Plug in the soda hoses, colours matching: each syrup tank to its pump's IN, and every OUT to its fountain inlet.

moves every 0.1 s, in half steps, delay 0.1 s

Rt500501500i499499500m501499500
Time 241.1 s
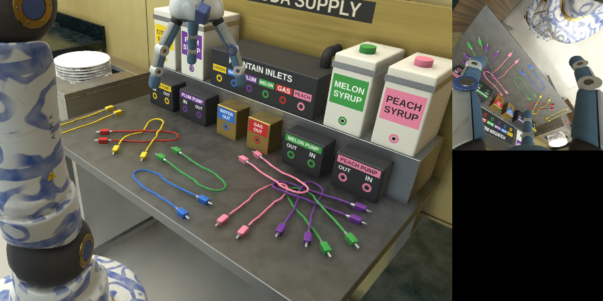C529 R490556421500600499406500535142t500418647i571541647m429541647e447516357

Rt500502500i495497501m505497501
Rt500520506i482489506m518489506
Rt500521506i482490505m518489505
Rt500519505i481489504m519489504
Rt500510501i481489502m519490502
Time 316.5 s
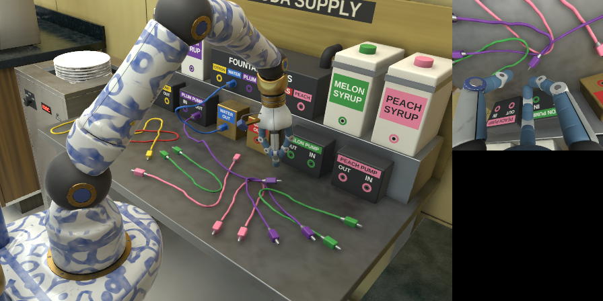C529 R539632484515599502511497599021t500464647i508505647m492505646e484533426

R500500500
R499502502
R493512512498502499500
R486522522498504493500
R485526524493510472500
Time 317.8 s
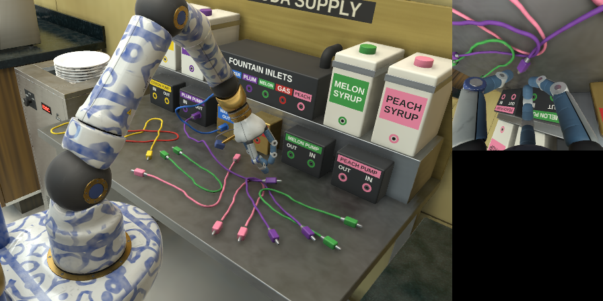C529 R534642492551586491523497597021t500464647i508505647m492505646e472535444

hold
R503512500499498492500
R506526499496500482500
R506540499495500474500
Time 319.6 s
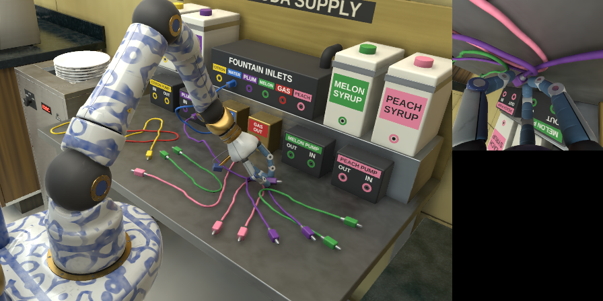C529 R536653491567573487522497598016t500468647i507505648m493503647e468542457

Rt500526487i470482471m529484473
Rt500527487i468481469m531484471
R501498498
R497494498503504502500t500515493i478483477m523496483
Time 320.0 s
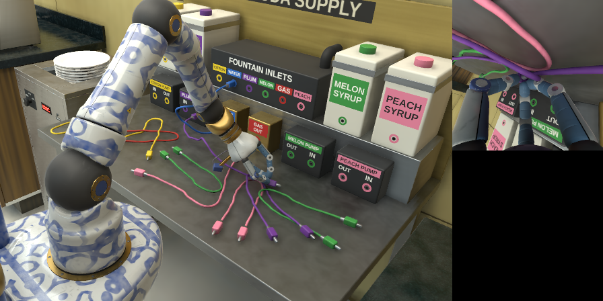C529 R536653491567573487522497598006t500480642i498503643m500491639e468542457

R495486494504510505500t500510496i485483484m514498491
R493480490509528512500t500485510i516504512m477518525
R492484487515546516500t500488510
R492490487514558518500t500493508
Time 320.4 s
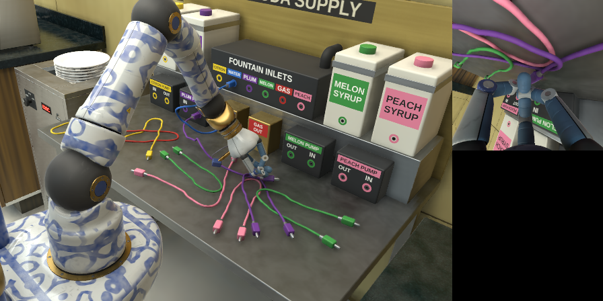C529 R535650490563576484532494595018t500489639i486498635m520483624e469540454

R492496484511564518500t500504501
R491502486508568516500t500510500
R491504486506570512500t500511499
R490510487501566508500i499494498
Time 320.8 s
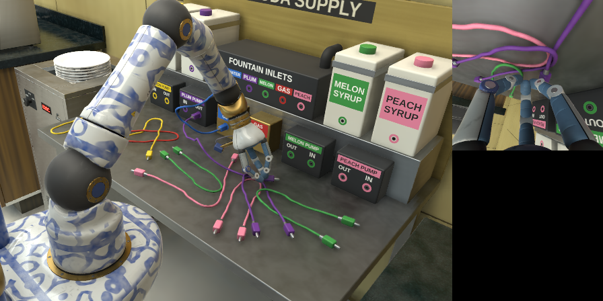C529 R532649486541585467571493570004t500483647i504508649m500496643e475543454

R492516487498558506500t500509499
R497520490496540505500t500508498
R498520493496520502500t500505498i495493496m499501501
R498514496t500507496i491491494m502499498
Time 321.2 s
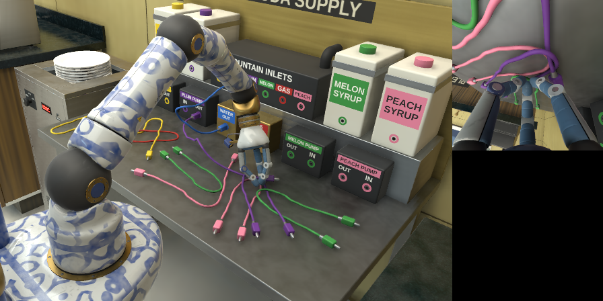C529 R530652483520586453594497535000t500489649i507508650m499501645e480551458

R498504499500502500500t500506496i492492494
Rt500516491i478484485m515491490
Rt500526484i467478472m526485478
Rt500530479i462476463m531483470
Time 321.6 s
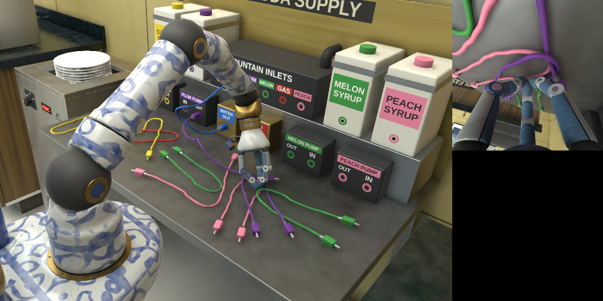C529 R530654483519586452595497531000t500490648i507506649m499500644e481552459

R500500500t500514491i476485481m516492487
Rt500491498i503501499m492506503
hold
Rt500489498i502500498
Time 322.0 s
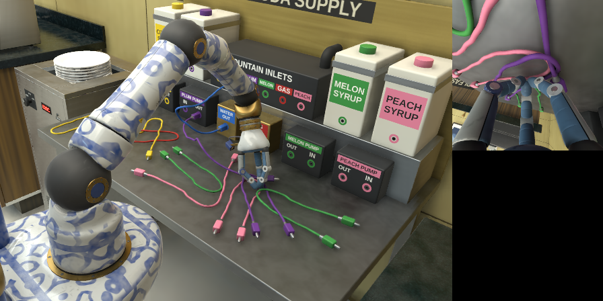C529 R530654483519586452595497532001t500486646i507505648m498499644e481552459

Rt500485501m496505502
Rt500483501
hold
hold
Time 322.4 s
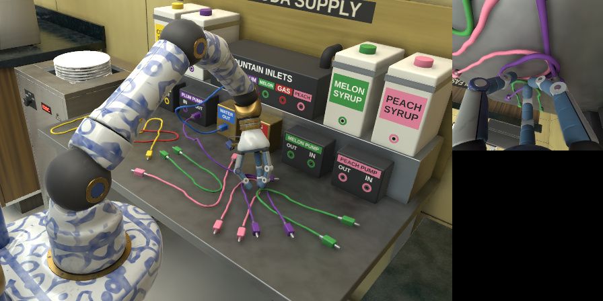C529 R530654483519586452595497532018t500469646i508505646m492505647e481552459

hold
hold
R502482507500498500500
R505466514501492498500
R504466515503468500500
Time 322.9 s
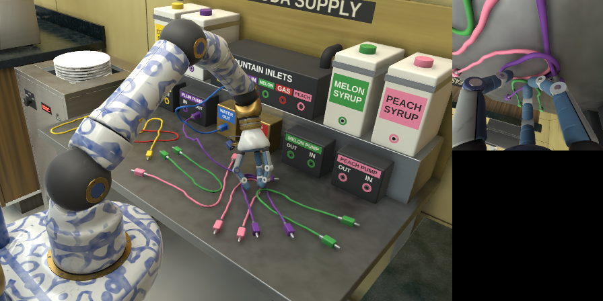C529 R530653483519586452595497532020t500465646i508505646m492505647e480552458

R503478510506442499500e481452468
R500486507504426495500
R500488507500420493500
R498488509494418488500
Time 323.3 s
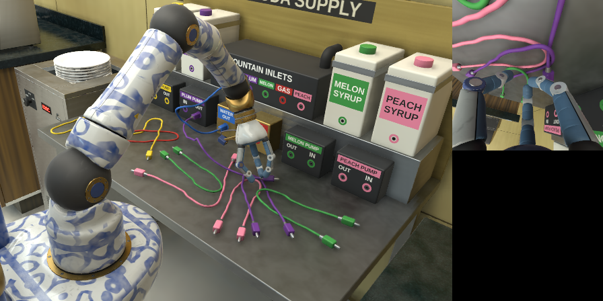C529 R531648486536587465577495564020t500464646i508505646m492505647e476543453

R501488508490422483500
R503486512488436483500
R504484518490454487500
R506486522494476491500
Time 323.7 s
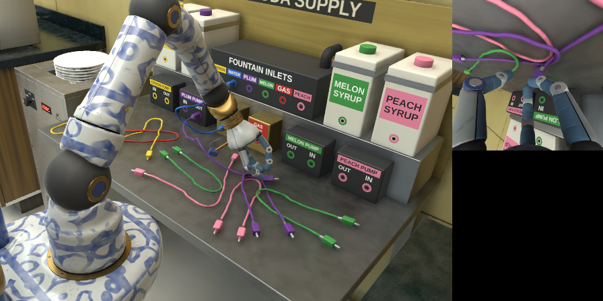C529 R532645489558580486530495595020t500464646i508505646m492505647e468536449

R507492520
R505496514
R504498505500500500500
hold
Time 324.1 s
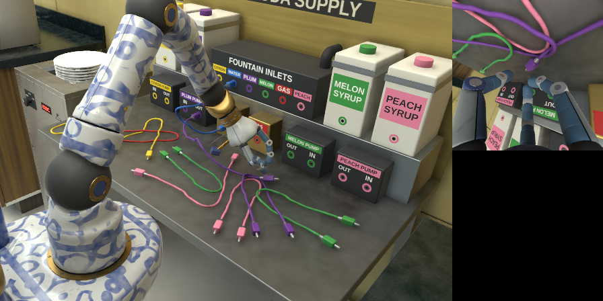C529 R533643493562578490520497598020t500464646i508505646m492505647e467536450

R500500500
R499502502
R504512508500502500500
R508526516500504500500
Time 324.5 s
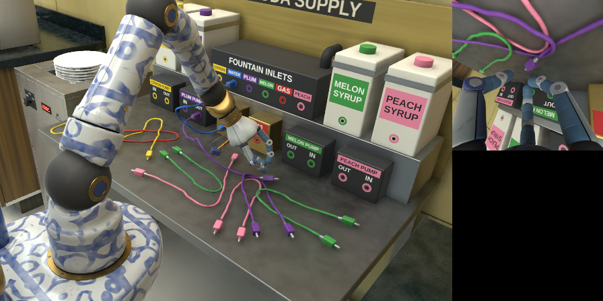C529 R533643494562578490519497598020t500464646i508505646m492505647e467536450

R510544517500506497500
R506554515500506497500
R504544508
R500526503500502500500
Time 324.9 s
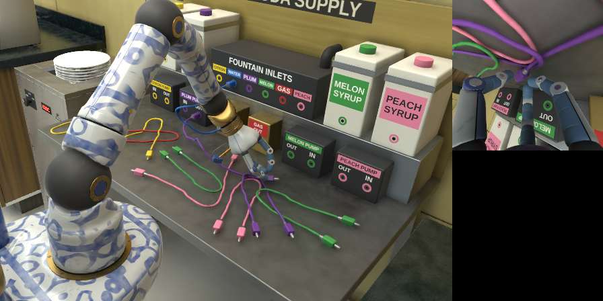C529 R535653497563577487523497597020t500464646i508505646m492505647e470543457

R500510500
hold
hold
hold
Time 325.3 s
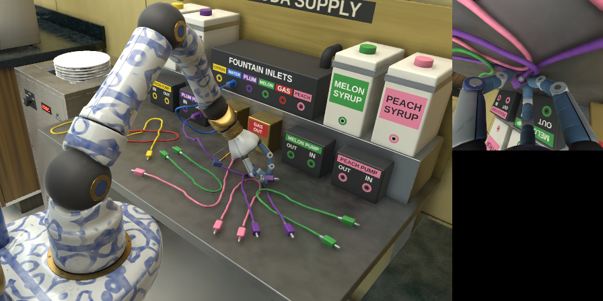C529 R535655497563577487524497597020t500464646i508505646m492505647e470545459

hold
hold
R500502497t500505500i496498500m505497499
R500504497m505497500
R500504497i498499500
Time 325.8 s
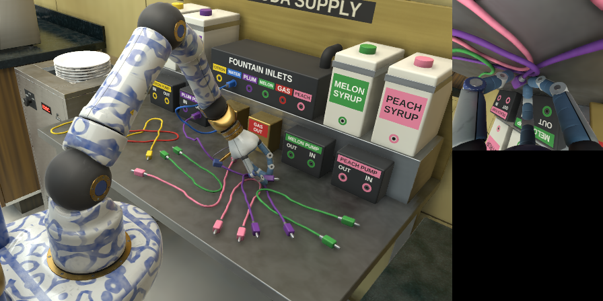C529 R535655497563577487524497597018t500466647i507505647m493504647e470545459

Rt500499500i501500499m506497499
Rt500504499i495496497m506497497
Rt500509497i488492493m512493492
Rt500514496i482489489m517490488
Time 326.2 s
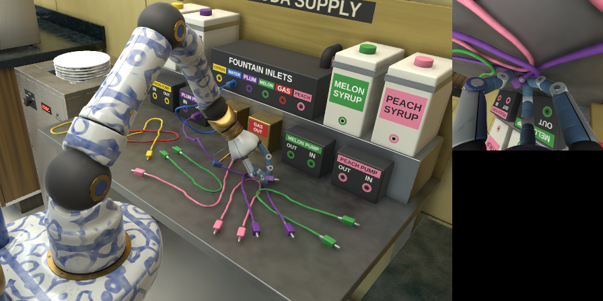C529 R535655496563577487524497597016t500466647i508505647m495503648e470545459

Rt500515495i481489488m518490487
Ri482490488
hold
R499494502
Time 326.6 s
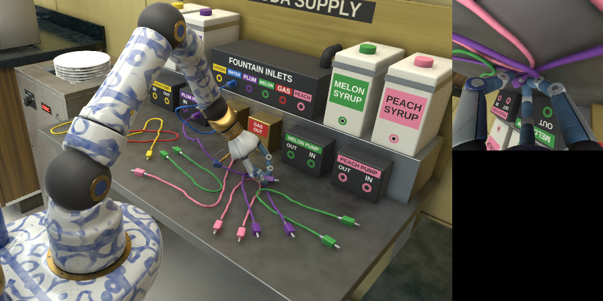C529 R535656496563577487524497597014t500467646i506503647m495501647e470545459

R499486502
R500476500t500514496
R501472498
R501480498
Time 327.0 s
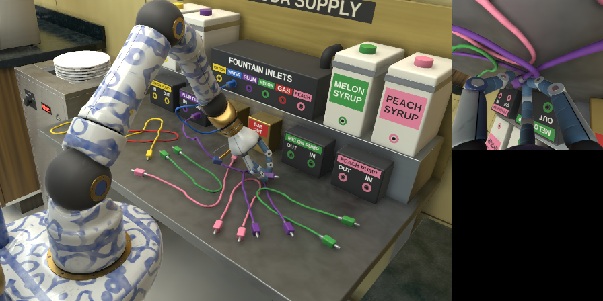C529 R535652497563577487524497597014t500468646i506503647m495502647e470543457

hold
hold
hold
R496498495505510504500
R494498491507522508500
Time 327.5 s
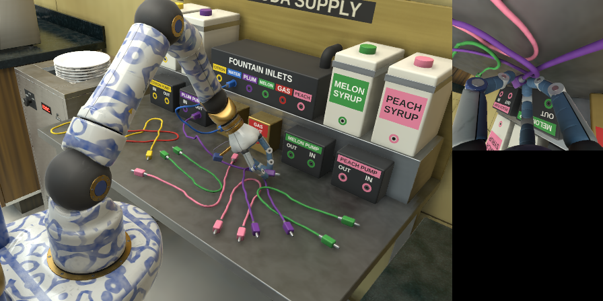C529 R535650496563577487524497597014t500468646i506503647m495502647e469542456

R494498485509536512500e522504491
R492498484511548516500e529510491
R492500484511558516500e528516499
R494502485508564513500
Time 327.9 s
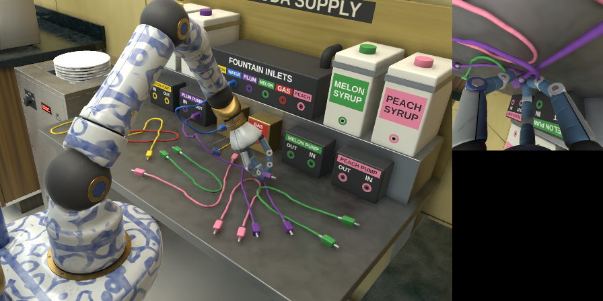C529 R533650493552582478548493588014t500468646i506503647m495502647e473543455

R494502485504566511500
R493504482501566508500
R493508482499564504500
R494514485496556502500
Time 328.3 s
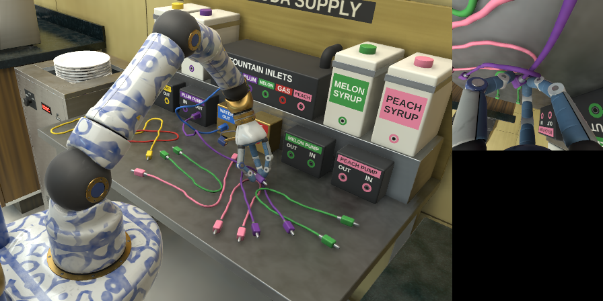C529 R531651490531587461583495555014t500468646i506503647m495502647e478549457

R496518489494536501500
R496520492497518500500
R498512496
R500504497500502500500
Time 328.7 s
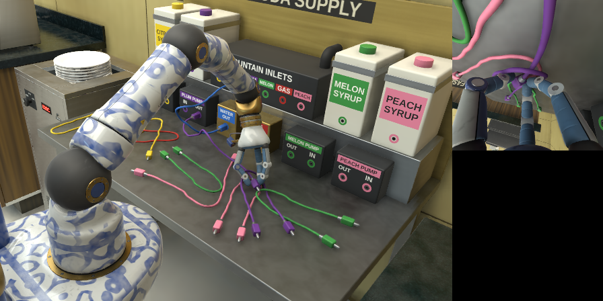C529 R530654487517586452596497529014t500468646i506503647m495502647e482555460

hold
hold
hold
hold
hold
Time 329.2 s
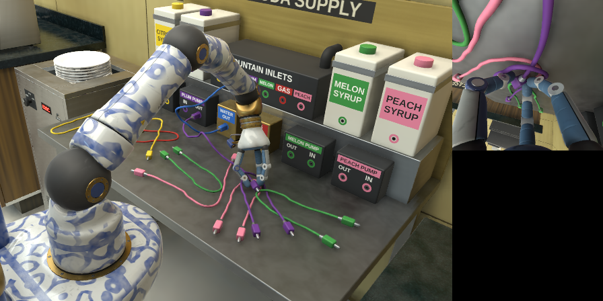C529 R530655487517586451596497528014t500468646i506503647m495502647e482556461

Rt500501499i493496495m506497495
Rt500493500i502502500m497503500
Rt500490500
Rt500491500m497503500
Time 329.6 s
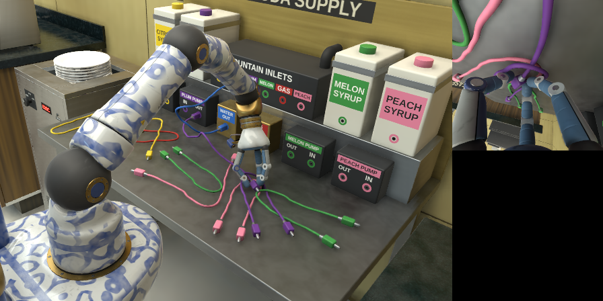C529 R530655487517586451596497528016t500465646i507503647m495502646e482556461

R500500500t500498501i501501500
Rt500504500
Rt500506500
hold
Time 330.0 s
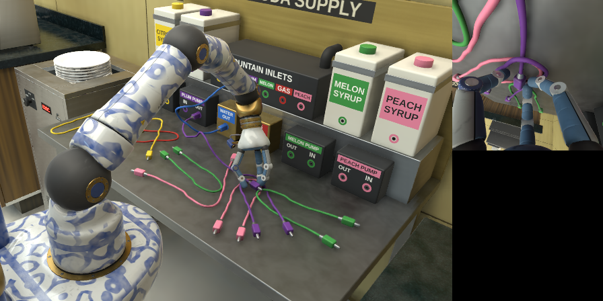C529 R530655487517586452596497528023t500459647i508504646m492504646e482556461

hold
Rt500501500
Rt500501500
hold
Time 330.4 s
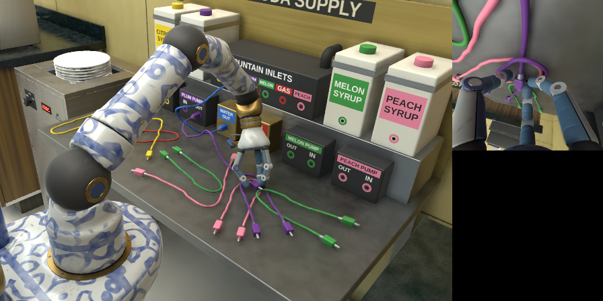C529 R530655487517586452596497528021t500463647i508504646m492505646e482556461

hold
hold
hold
hold
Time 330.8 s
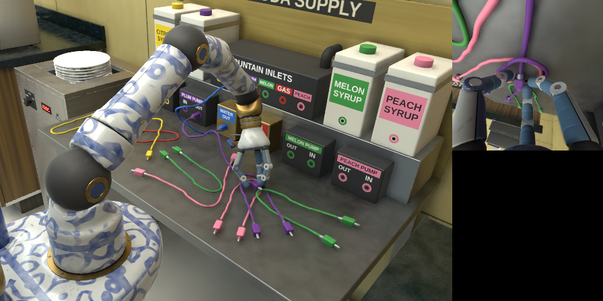C529 R530655487517586452596497528020t500464647i508504646m492505646e482556461

hold
hold
R506486489
R513470472
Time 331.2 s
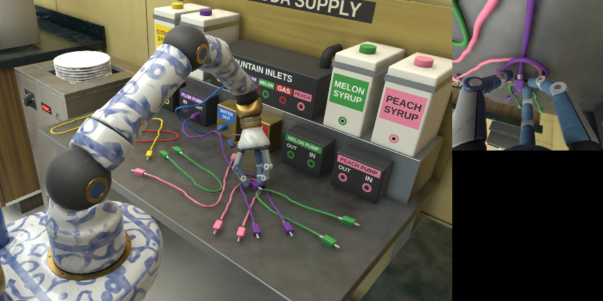C529 R530655487517586452596497528020t500464647i508505646m492505646e482556461

R528460446500496500500
R539458424500492500500
R546460407500490500500
R551464398498488499500
